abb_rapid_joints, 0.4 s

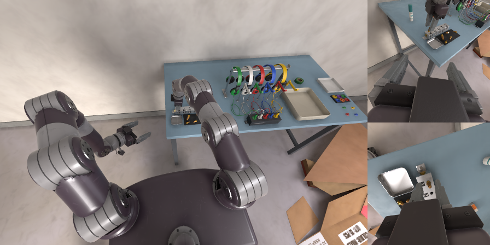R joints -10 75 3 54 -1 38 -69, 634 -89 66, 18 2 -98, 97 -17 17, 30. L joints 22 41 35 109 -70 -65 -8, 444 138 148, 56 -69 -45, -78 -62 -3, 94. Torso joints 776. Camera 12 -11 838, 53 -10 -84, -18 -98 0
T_ROB_R: MoveAbsJ [-10.0,74.5,2.9,54.4,-0.8,37.7,-69.4], vmax, fine, tool0;
T_ROB_R: g_MoveTo 30.1;
T_ROB_L: MoveAbsJ [21.9,41.4,34.7,109.4,-70.2,-65.1,-7.7], vmax, fine, tool0;
T_ROB_L: g_MoveTo 94.0;
Set_torso [776.1];

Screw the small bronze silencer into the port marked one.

T_ROB_R: MoveAbsJ [-9.8,77.7,1.0,50.2,-0.1,43.0,-74.2], vmax, fine, tool0;
T_ROB_L: MoveAbsJ [21.9,41.4,34.7,109.4,-70.3,-65.2,-7.7], vmax, fine, tool0;
